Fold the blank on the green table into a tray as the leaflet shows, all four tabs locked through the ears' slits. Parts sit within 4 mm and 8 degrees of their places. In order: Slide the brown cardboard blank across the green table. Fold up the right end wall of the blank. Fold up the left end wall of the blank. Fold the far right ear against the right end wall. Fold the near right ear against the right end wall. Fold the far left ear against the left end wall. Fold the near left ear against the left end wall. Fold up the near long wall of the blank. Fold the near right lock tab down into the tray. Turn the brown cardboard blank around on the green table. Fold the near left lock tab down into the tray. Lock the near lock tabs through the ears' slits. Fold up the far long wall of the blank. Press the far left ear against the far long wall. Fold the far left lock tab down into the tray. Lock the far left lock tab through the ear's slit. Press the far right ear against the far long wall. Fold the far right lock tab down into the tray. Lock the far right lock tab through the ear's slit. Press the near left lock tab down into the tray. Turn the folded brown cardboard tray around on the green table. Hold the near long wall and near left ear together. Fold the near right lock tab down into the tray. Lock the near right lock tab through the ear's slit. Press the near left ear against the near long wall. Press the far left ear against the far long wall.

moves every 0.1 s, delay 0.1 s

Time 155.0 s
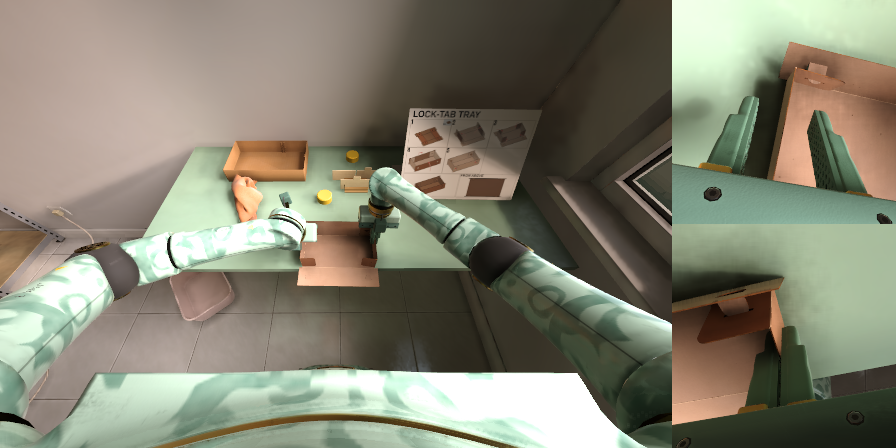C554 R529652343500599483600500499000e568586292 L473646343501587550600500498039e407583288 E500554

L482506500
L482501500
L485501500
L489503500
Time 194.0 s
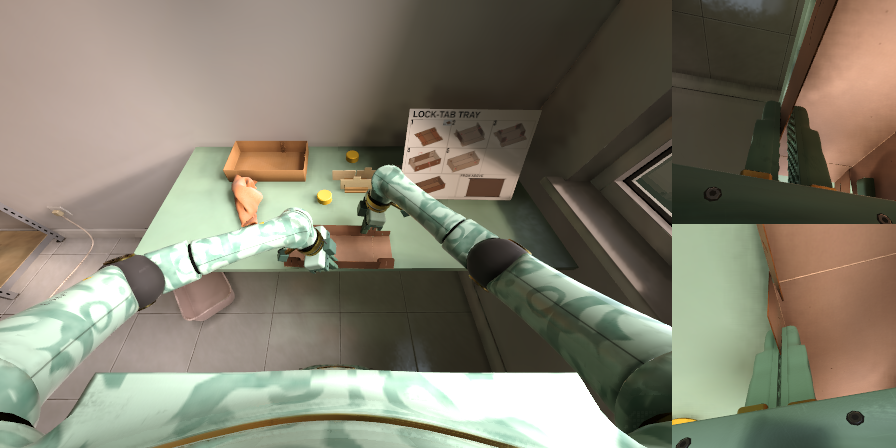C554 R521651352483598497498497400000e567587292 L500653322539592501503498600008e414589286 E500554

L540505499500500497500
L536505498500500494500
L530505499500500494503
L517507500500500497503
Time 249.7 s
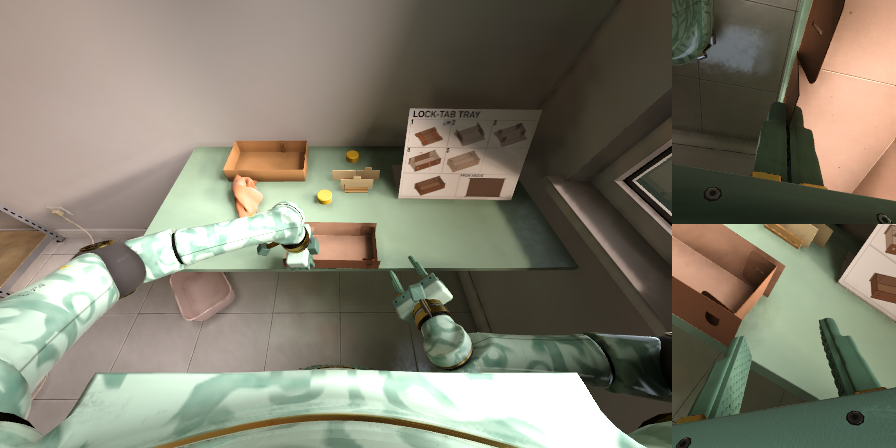C554 R540632313487539591572441536053e616586253 L481652322517599502503497600000e408583288 E500554

R497499504487511508500
R496499504488511508496
R496499504488511508500
R496499503488511508500
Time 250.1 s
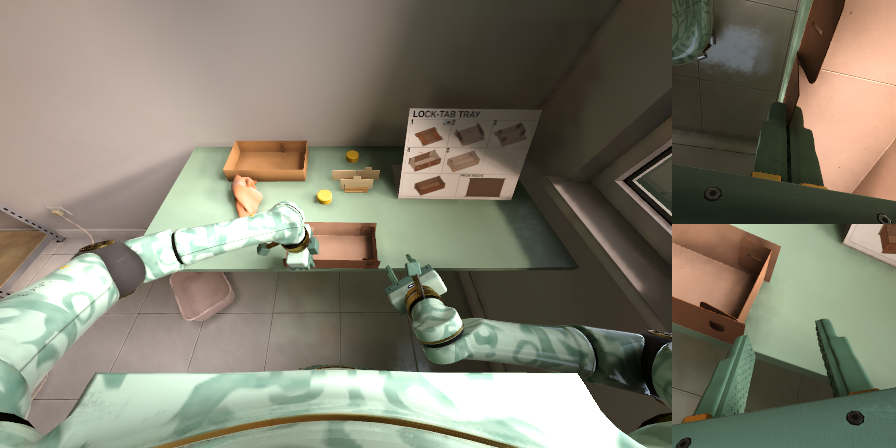C554 R539632315495554584584457533048e612589255 L481652322517599502503497600000e408583288 E500554

R496500503487511508500
R496500503487511507497
R496499503487511507500
R496499503488511508500
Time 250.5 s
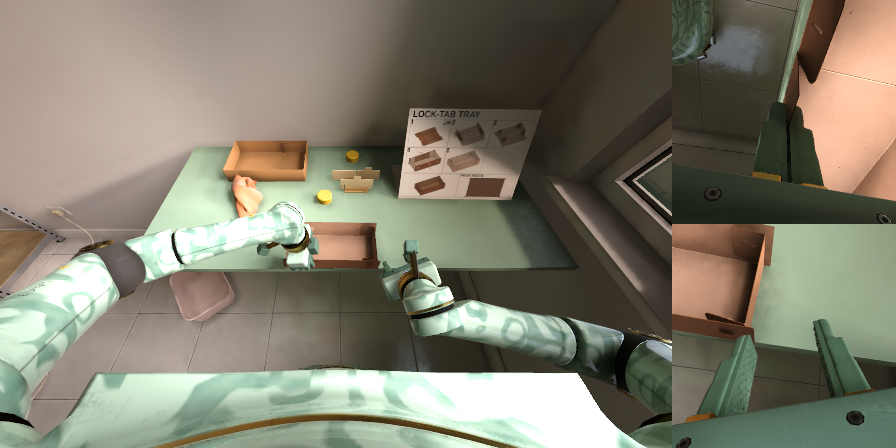C554 R537632317501569572593472525045e607593256 L481652322517599502503497600000e408583288 E500554

R496499503488511508500
R496499502488510507500
R497499501492506504500
hold
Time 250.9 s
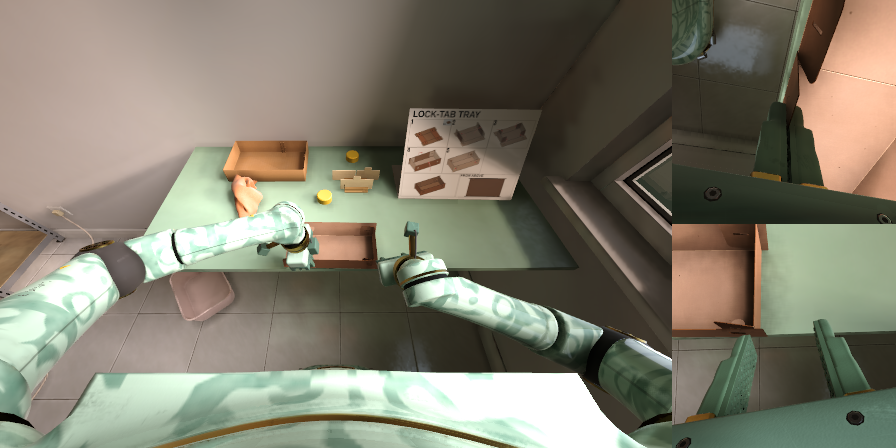C554 R536631318503580559598486514045e601597258 L481652322517599502503497600000e408583288 E500554

R500499500
hold
R499499500500501501497
R498500501495505504500
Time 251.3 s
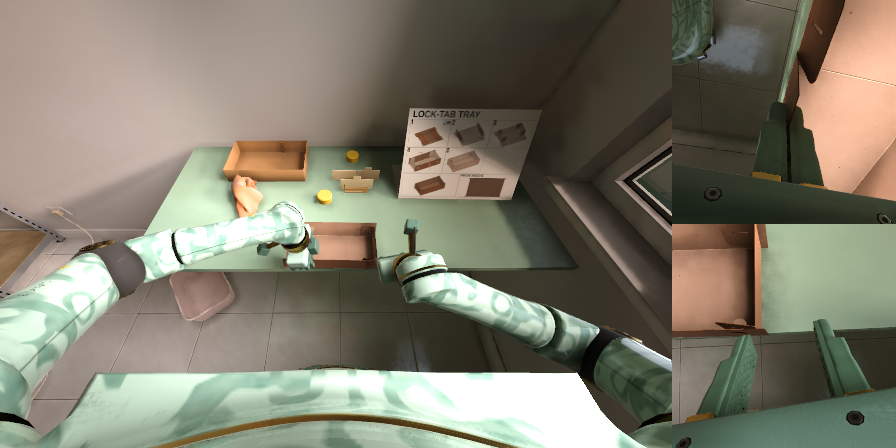C554 R535631318503581558598487514044e600597258 L481652322517599502503497600000e408583288 E500554

R496500502490509506500
R495499503488511507500
R495499503489512508500
R496500502491514507500
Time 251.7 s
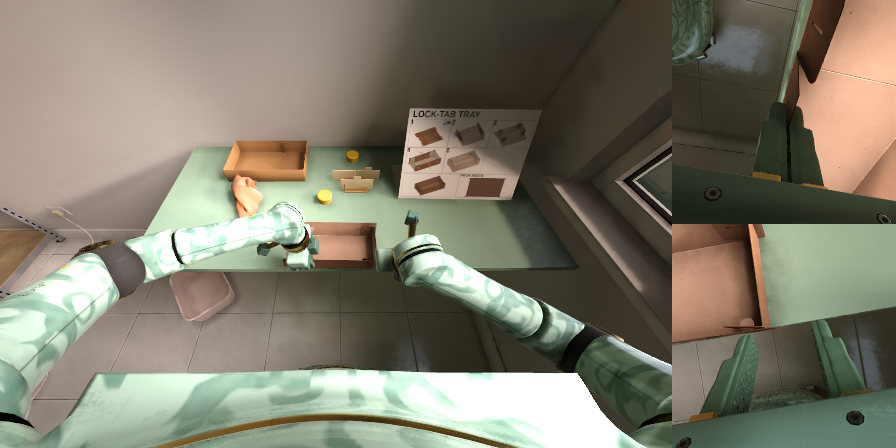C554 R534631319502588547600497502042e596599260 L481652322517599502503497600000e408583288 E500554

R496502501493516506497
R496503500494516505500
R496503500495517505500
R497503501496517505500
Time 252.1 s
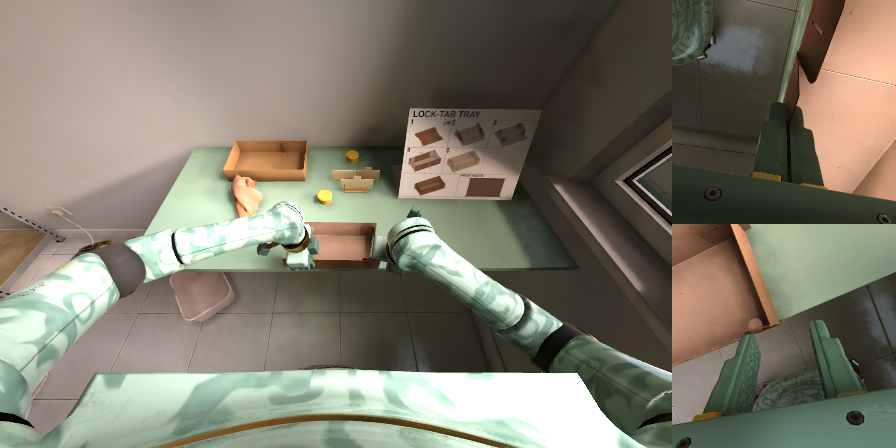C554 R532632319503593537598505479039e589603261 L481652322517599502503497600000e408583288 E500554

R497503501496517505500e482508496
R496503500496517505500
R496503500496517505500
R496503501495517505500
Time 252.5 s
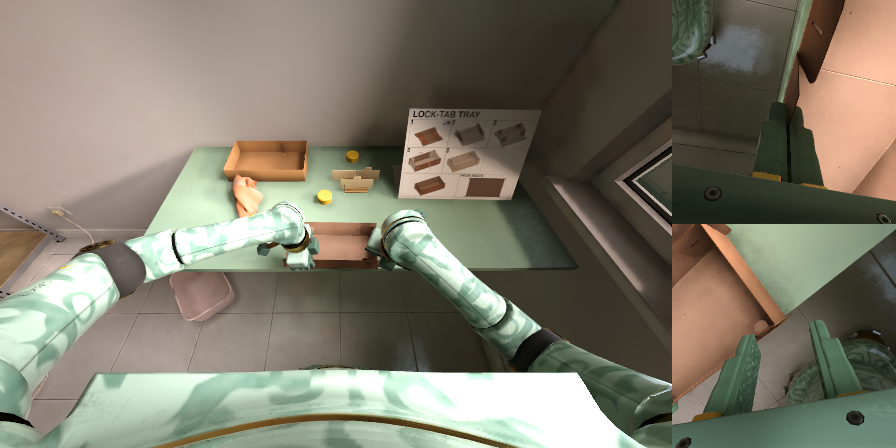C554 R530634320504595530588510455039e582606260 L481652322517599502503497600000e408583288 E500554

R496503501495517505500
R496503500496517505500
R496502500496517505500
R496502500495517505500
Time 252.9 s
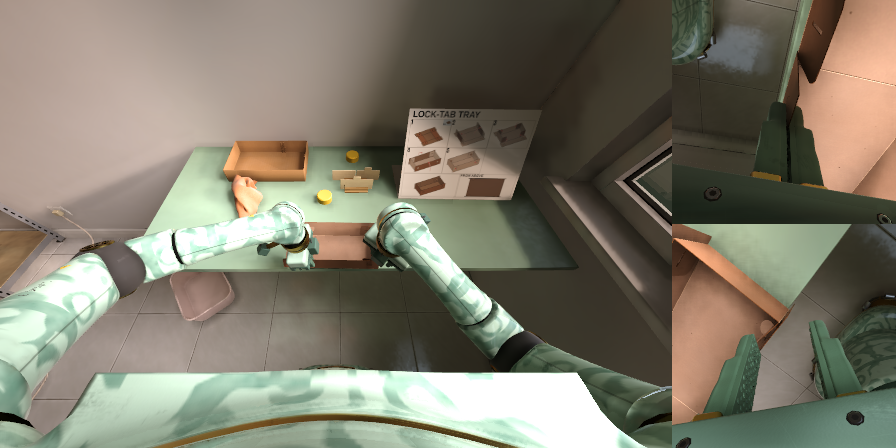C554 R529635320504597523573513433039e575608259 L481652322517599502503497600000e408583288 E500554

R496503501495517505500
R496503501496517505500e482504497
R496503501496517504500
R495503500496517505500
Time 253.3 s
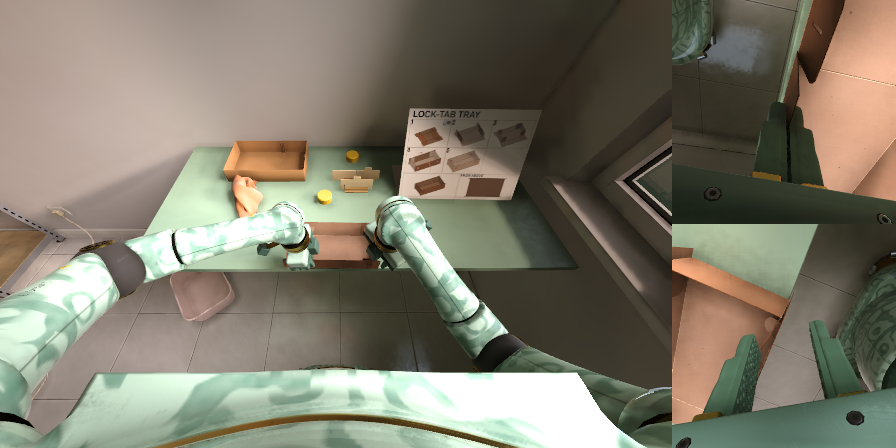C554 R527636320501599516553513416039e568609259 L481652322517599502503497600000e408583288 E500554

R495502501496516505500
R495502501496517505500
R495503501495517505497
R495503500495517505500
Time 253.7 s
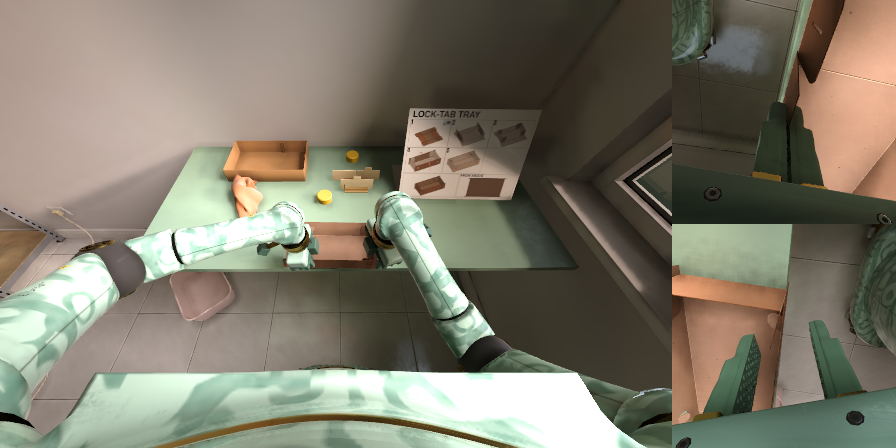C554 R525637321497599510529510405039e562610258 L481652322517599502503497600000e408583288 E500554

R495502501496517505500
R495502501496517505500
R495502501496516505500
R498501500497510503500
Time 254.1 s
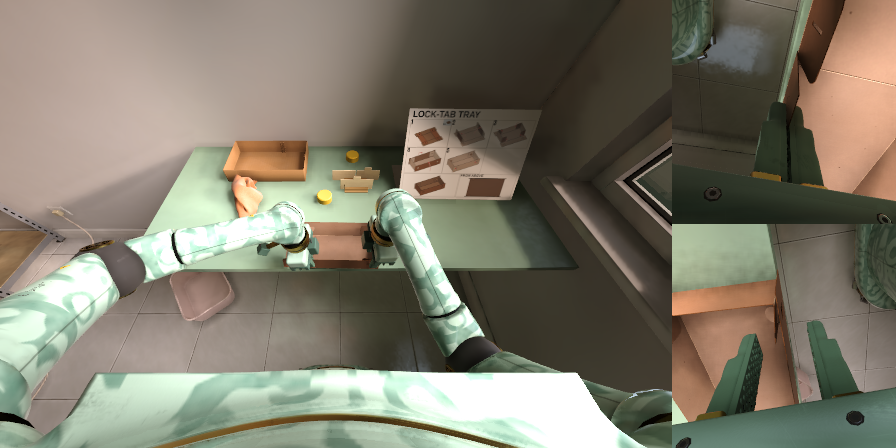C554 R523639321491599505504505400036e557610258 L481652322517599502503497600000e408583288 E500554

R499500500
hold
hold
R500508501501500500488
R499515502501500500480
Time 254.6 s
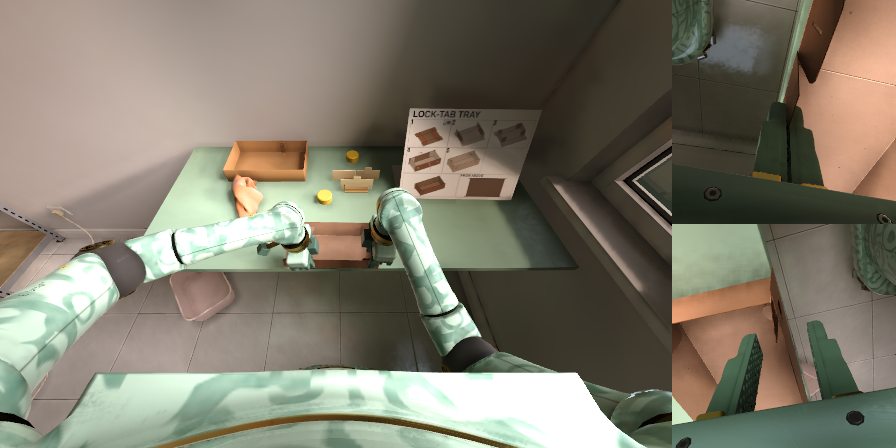C554 R522639322490599503498503400036e555610258 L481652322517599502503497600000e408583288 E500554

R499517502
R499513501
R500507500
hold
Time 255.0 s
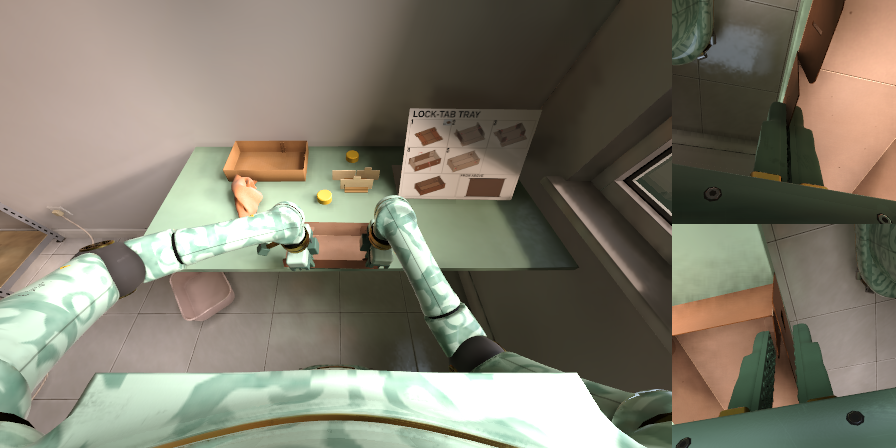C554 R522645322490599504498504400016e559611257 L481652322517599502503497600000e408583288 E500554

hold
R500500500500500500491
hold
hold
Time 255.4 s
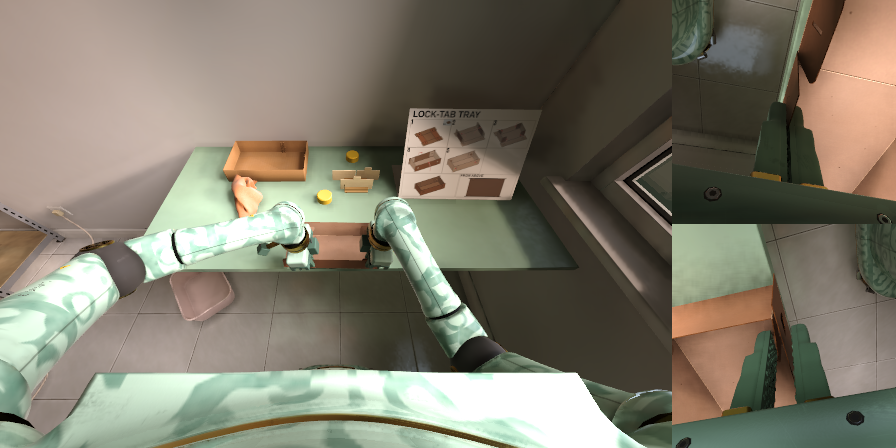C554 R522646322490599504498504400003e559611257 L481652322517599502503497600000e408583288 E500554

hold
R500499499500500500495
hold
hold
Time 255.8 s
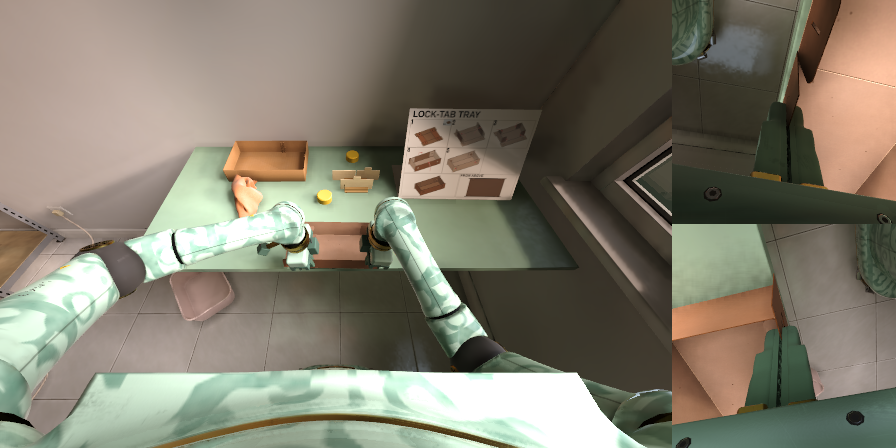C554 R522646322490599504498504400000e559611257 L481652322517599502503497600000e408583288 E500554

hold
R500500500500500500525
hold
hold
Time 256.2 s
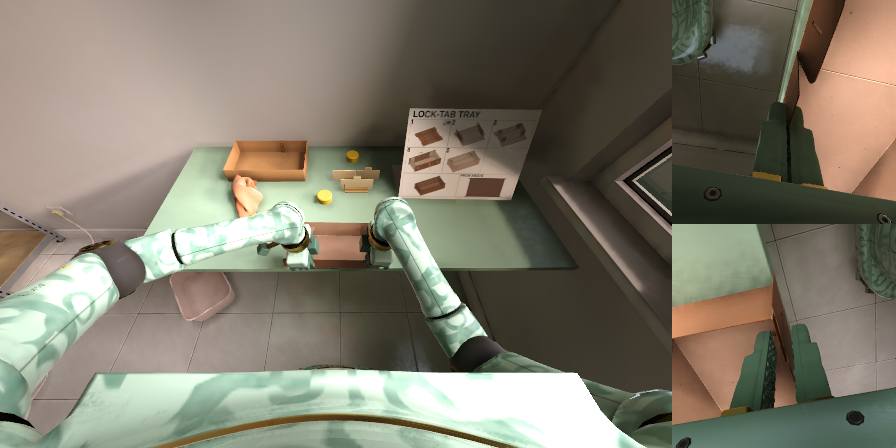C554 R522646322490599504498504400025e559611257 L481652322517598502503497600000e408583288 E500554

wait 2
R500501500
R500503500
R500506500
R500509500
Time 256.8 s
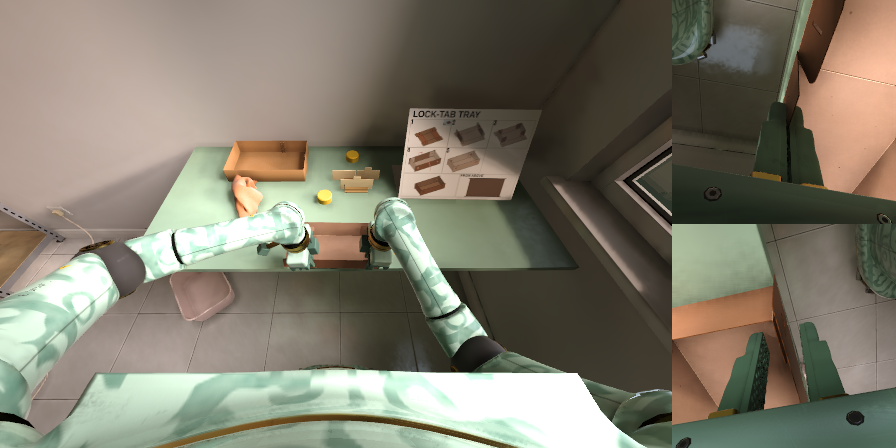C554 R522647322490599504498504400025e559611257 L481652322517599502503497600000e408583288 E500554

R500510500
R500509500
R500508500
R500506500
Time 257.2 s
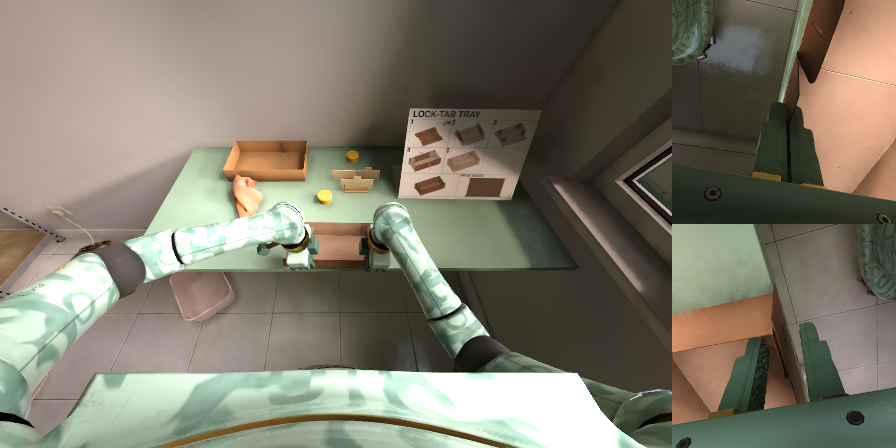C554 R522651322490599504498503400025e561611257 L481652322517599502503497600000e408583288 E500554

R500499499
R500490499500500500505
R500479499
R500472499500500500506
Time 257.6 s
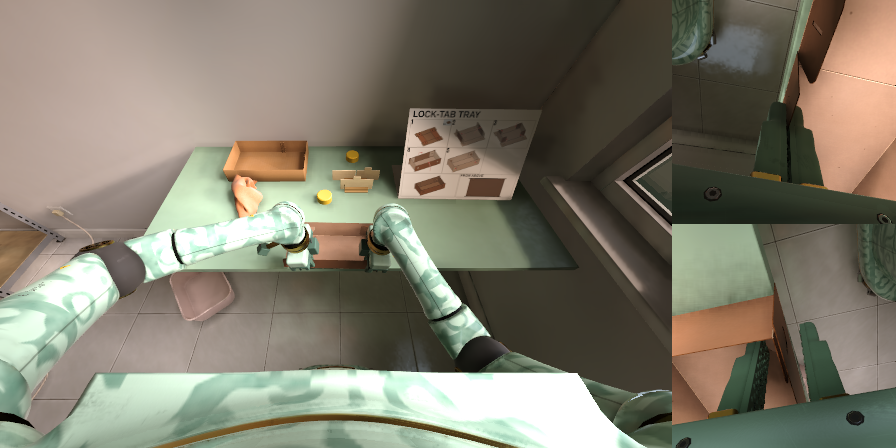C554 R522650322490599504498504400030e561611257 L481652322517599502503497600000e408583288 E500554

R500472499
R500476499e484499501
R500485499e487499500
hold
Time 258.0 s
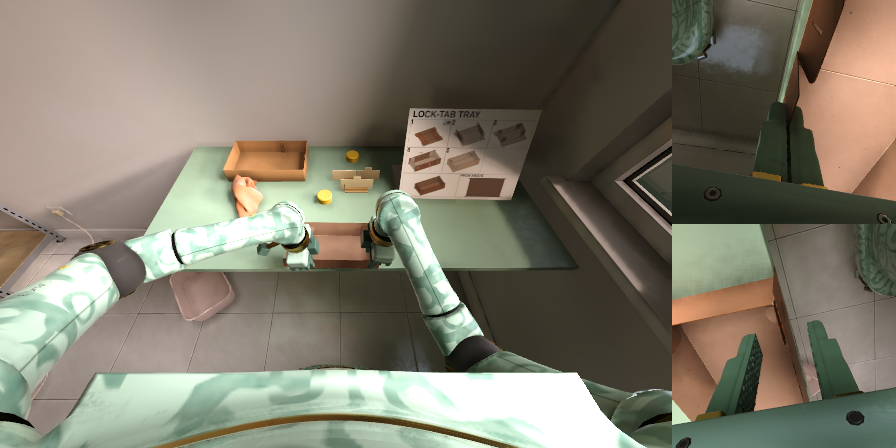C554 R522639322490599504498504400036e556610258 L481652322517599502503497600000e408583288 E500554

hold
hold
R499509500500500500490
R499518501500500500481
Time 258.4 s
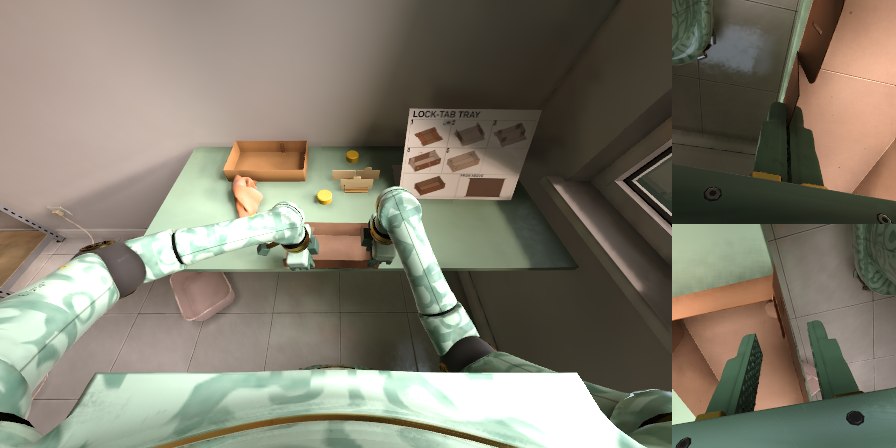C554 R522638322490599504498504400036e554610258 L481652322517599502503497600000e408583288 E500554

R501521501
R501517501
R500514500
R500513500
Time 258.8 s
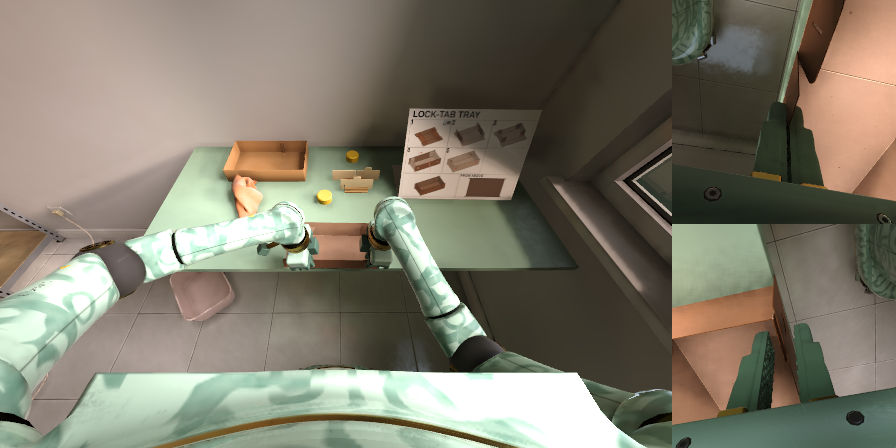C554 R522647322490599503498503400017e559611258 L481652322517599502503497600000e408583288 E500554

R500511500
R500509500
R500507500
R500506500
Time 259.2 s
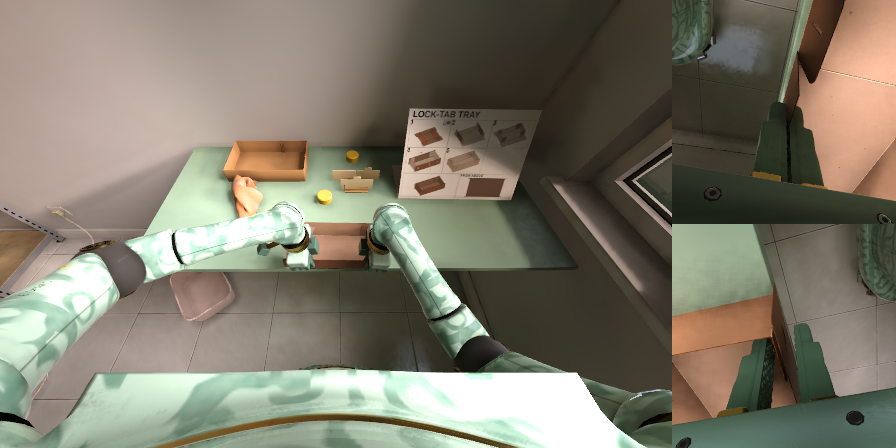C554 R522651322490599504498503400017e560611257 L481652322517599502503497600000e408583288 E500554

hold
hold
hold
hold
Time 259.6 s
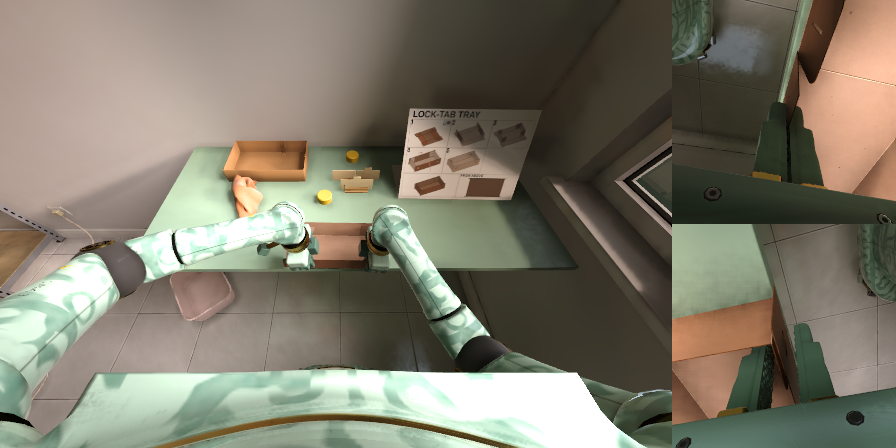C554 R522653322490599504498503400017e561611257 L481652322517599502503497600000e408583288 E500554

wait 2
R500494499
R500487499500500500511
R500479499
R500473499500500500515
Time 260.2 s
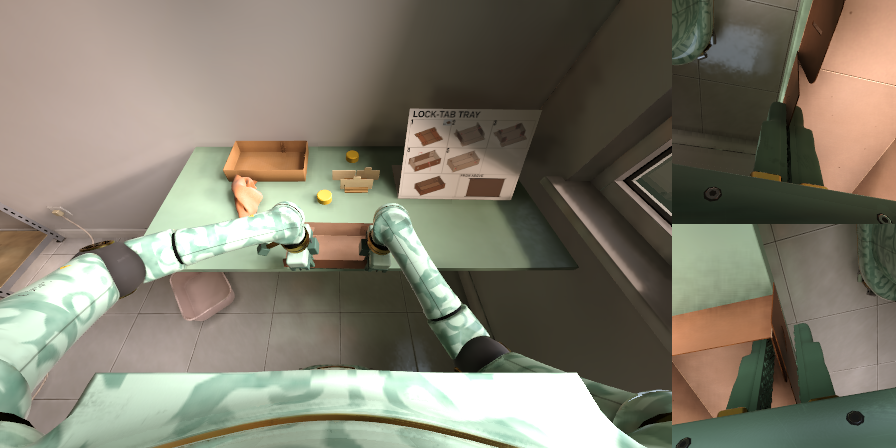C554 R522650322490599504498504400021e560611257 L481652322517599502503497600000e408583288 E500554

R500473499
R500477499
R500486499
hold
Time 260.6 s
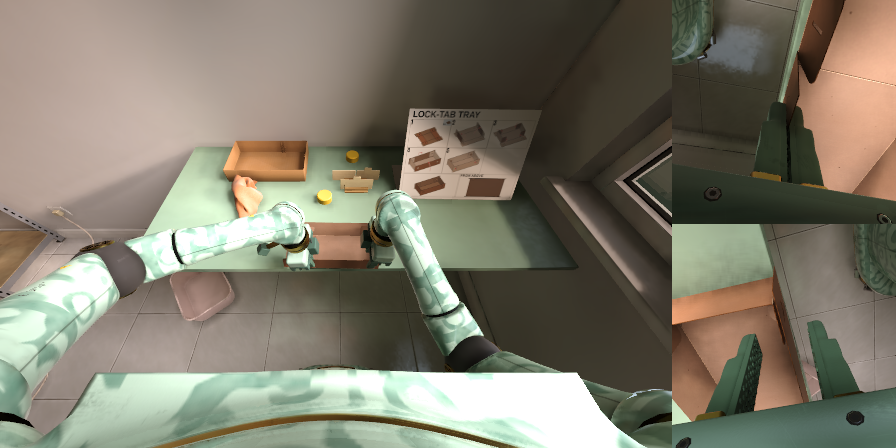C554 R522639322490599504498504400036e556610258 L481652322517599502503497600000e408583288 E500554

hold
R500500500
R500501500500500500490
R500509500
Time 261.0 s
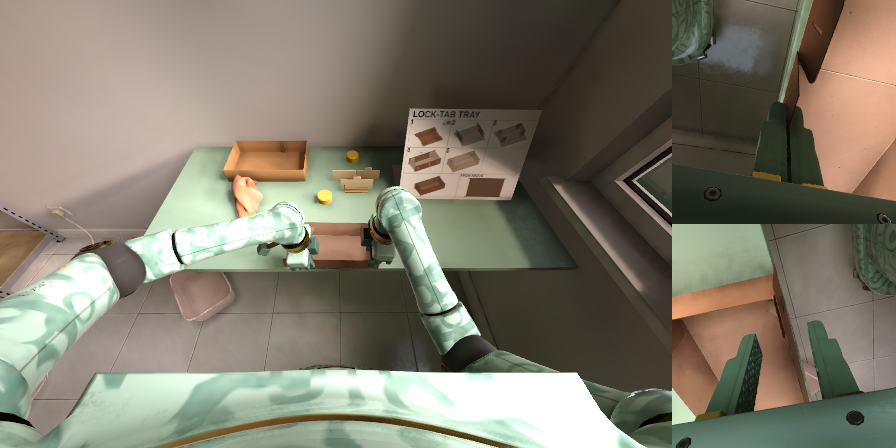C554 R522638322490599504498504400036e555610258 L481652322517599502503497600000e408583288 E500554

R500518500500500500487
R500520500
R500517500
R500514501
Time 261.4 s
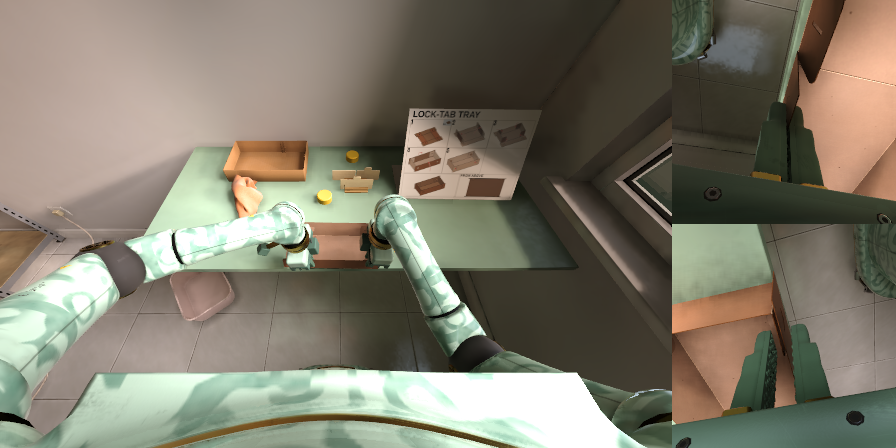C554 R522645322490599504498503400013e558610258 L481652322517599502503497600000e408583288 E500554

R500513501
R500511500
R501509500
R500507500
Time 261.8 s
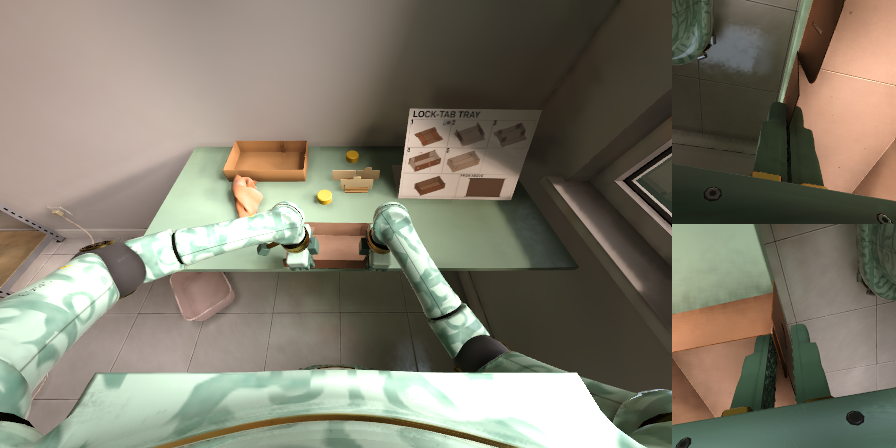C554 R522651322490599504498503400013e561611257 L481652322517599502503497600000e408583288 E500554

R500506500
hold
hold
hold
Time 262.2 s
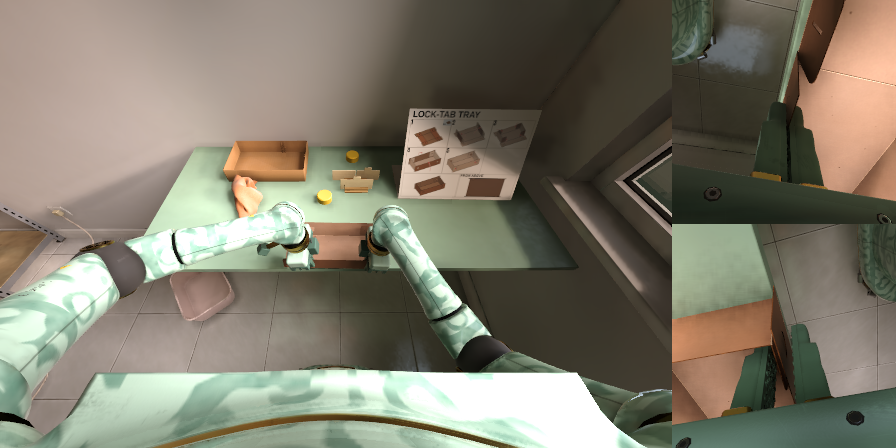C554 R522653322490599504498503400013e561611257 L481652322517599502503497600000e408583288 E500554

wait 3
R500493499500500500504
R499486499500500500511
R497483499
R492485500
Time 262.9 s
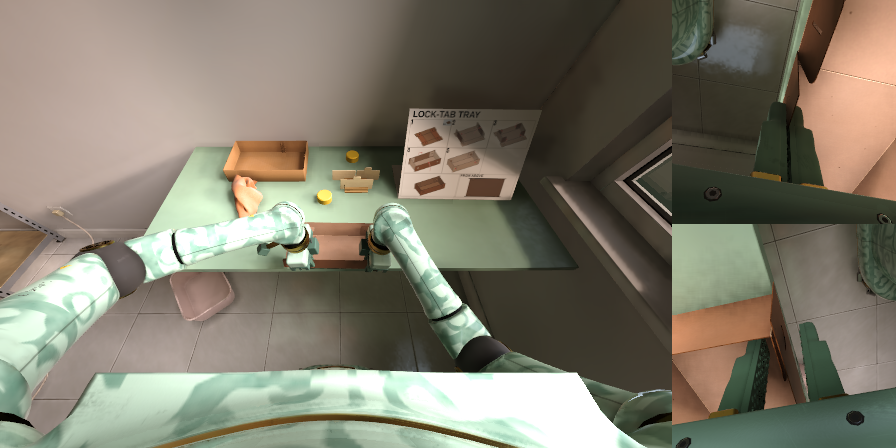C554 R522650322490599504498504400024e561611257 L481652322517599502503497600000e408583288 E500554

R481491500500500499500
R470498500500500498492
R465506500499500498500
R467510501
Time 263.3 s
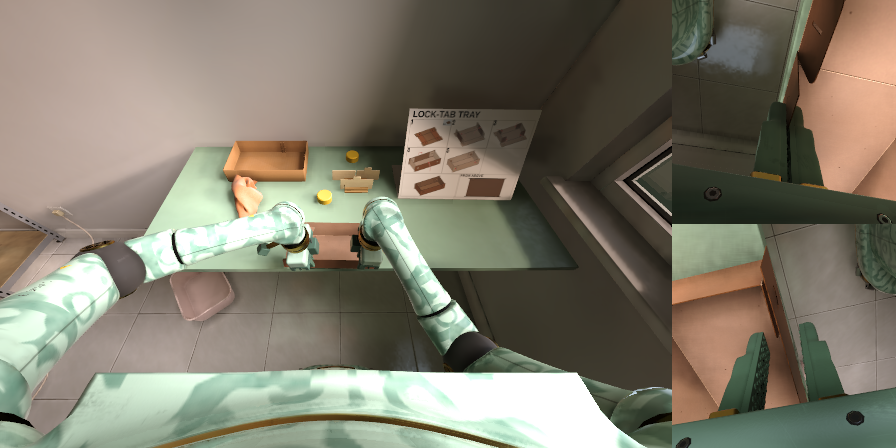C554 R514646322491600504499504400017e555610259 L481652322517599502503497600000e408583288 E500554

R480508501499500500500
R493503500
hold
R500500499500500501491
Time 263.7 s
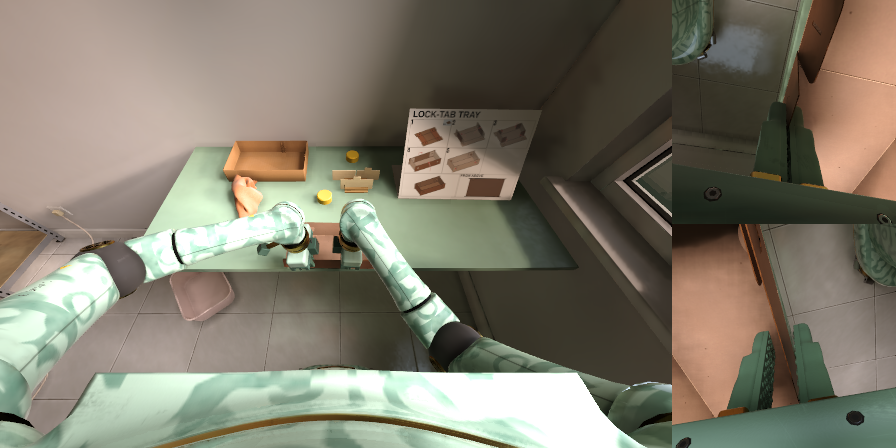C554 R505649323492600502498502400016e550608262 L481652322517599502503497600000e408583288 E500554

hold
hold
hold
R500499500500500500495
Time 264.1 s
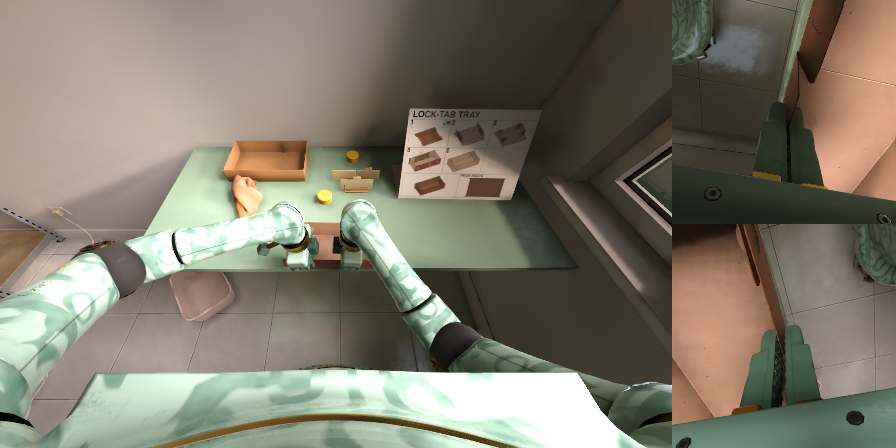C554 R505649323491600502498502400005e550608262 L481652322517599502503497600000e408583288 E500554

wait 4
R500500500
hold
hold
L500500500500500500520
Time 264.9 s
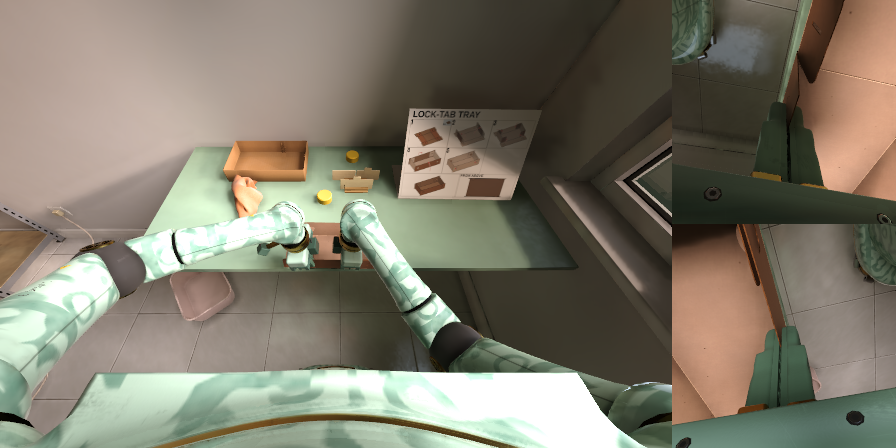C554 R505649323491600502499502400000e550608262 L481652322517599502503498600000e408583288 E500554

hold
hold
hold
L500487499
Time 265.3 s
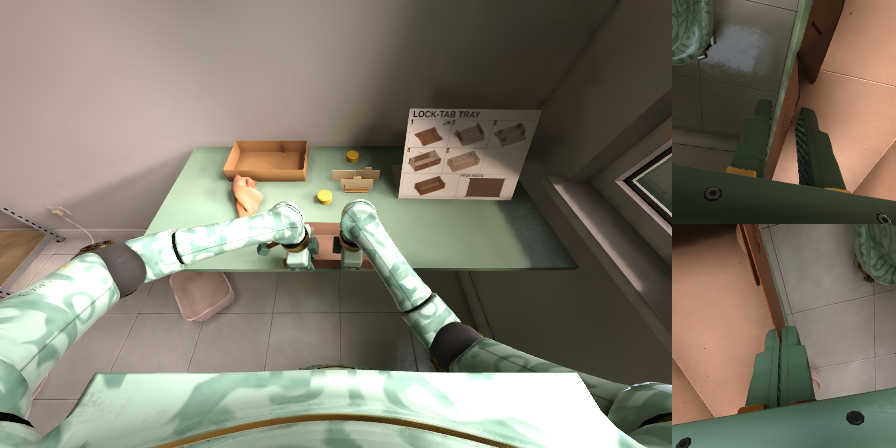C554 R505649323491600502498502400000e550608262 L481652322517599502503498600020e408583288 E500554

L500465499
L497457500503504499504
L494467502506510497500
L491481503507514496504
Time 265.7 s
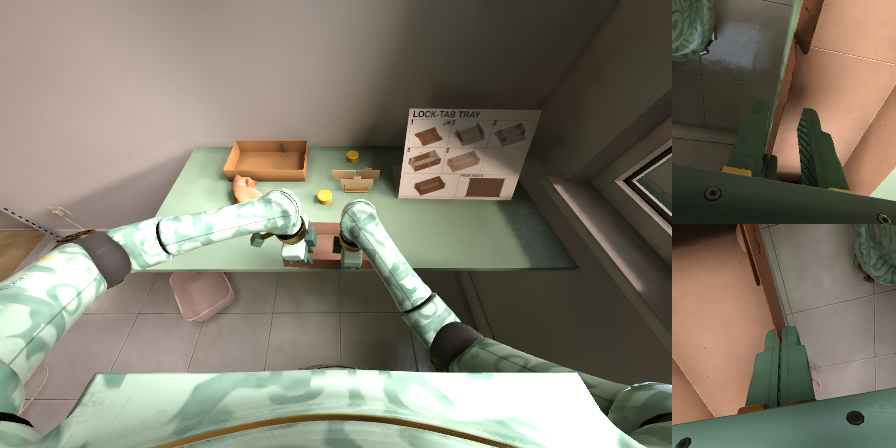C554 R505649323491600502498502400000e550608262 L480640322519598504507494600024e405578290 E500554

L489490504508515496500
L489495504509516496503
L490497504509516495500
L490496504509516495504
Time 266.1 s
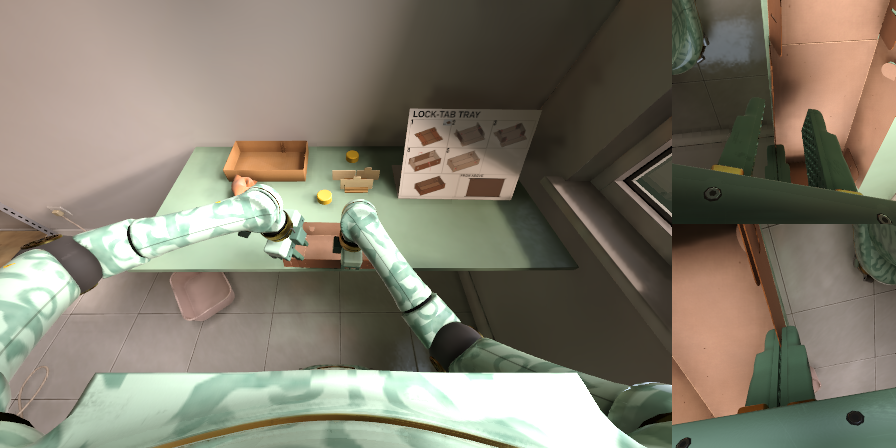C554 R505649323491600502498502400000e550608262 L475636324526596511528482594030e397576287 E500554

L490496504509515495500
L490497503509515496503
L490496503509515495500
L489495503509516495504
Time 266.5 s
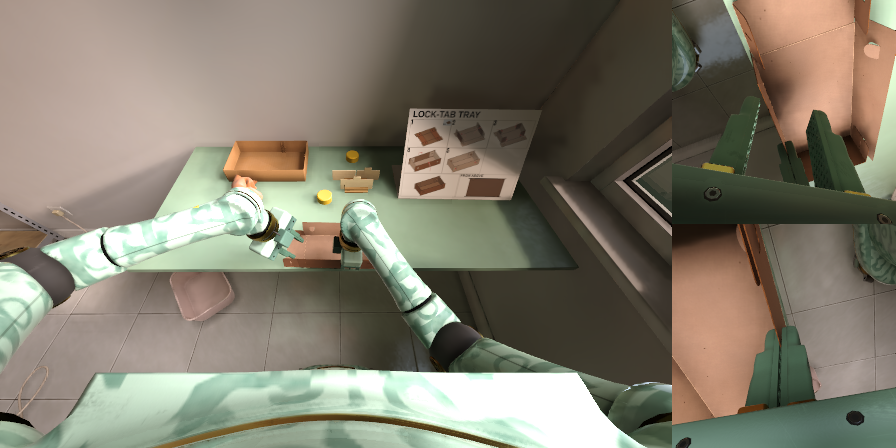C554 R505649323491600502498502400000e550608262 L471634326536592516547468582037e390576281 E500554

L489496503509516495500
L491497504509515495503
L492498503509515496500
L493500502509515496504
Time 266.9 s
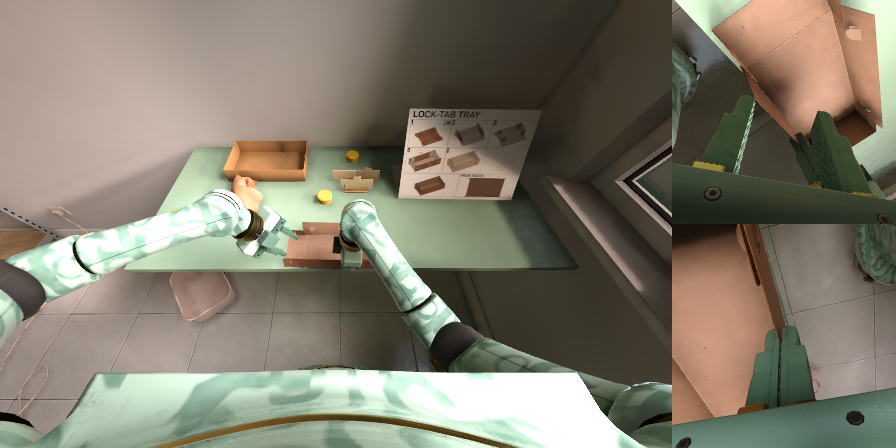C554 R505649323491600502498502400000e550608262 L467633327546587517561454565044e384574276 E500554

L494502501509515495500
L494504500509516495504
L494504500509516495500
L495504500509515496503
